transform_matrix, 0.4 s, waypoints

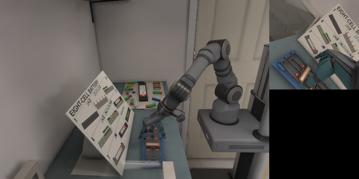R 461 303 936, -2 0 -100, 100 3 -2, 56, tips 13 -7 104, 13 88 104, 5 36 62. Base. Camera 461 853 1389, 9 -91 -41, -100 -8 -6
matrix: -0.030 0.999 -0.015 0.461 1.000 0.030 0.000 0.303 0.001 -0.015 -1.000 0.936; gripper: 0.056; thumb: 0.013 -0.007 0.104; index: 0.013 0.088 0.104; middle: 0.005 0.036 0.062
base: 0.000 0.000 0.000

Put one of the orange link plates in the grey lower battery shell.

matrix: -0.360 0.933 -0.008 0.464 0.933 0.360 0.000 0.300 0.003 -0.008 -1.000 0.943; gripper: 0.029; thumb: 0.013 0.013 0.091; index: 0.013 0.068 0.092
